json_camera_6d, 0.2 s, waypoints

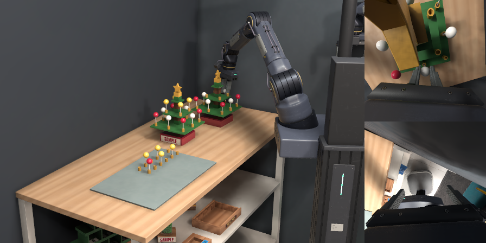R 770 -282 2462, 0 94 35, 100 3 -7, 110. L 218 -151 2742, -11 94 33, -60 -33 73, 23. Base. Camera 962, 0 -94 -35
{"right": {"position": [0.770, -0.282, 2.462], "rotation": [0.077, -0.349, 0.934, 0.997, 0.027, -0.072], "gripper": 0.110}, "left": {"position": [0.218, -0.151, 2.742], "rotation": [-0.795, 0.113, -0.596, -0.596, -0.327, 0.733], "gripper": 0.023}, "base": [0.000, 0.000, 0.000]}

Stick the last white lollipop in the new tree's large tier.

{"right": {"position": [0.769, -0.282, 2.461], "rotation": [0.076, -0.350, 0.934, 0.997, 0.027, -0.071], "gripper": 0.110}, "left": {"position": [0.220, -0.144, 2.745], "rotation": [-0.790, 0.095, -0.606, -0.593, -0.369, 0.715], "gripper": 0.021}, "base": [0.000, 0.000, 0.000]}
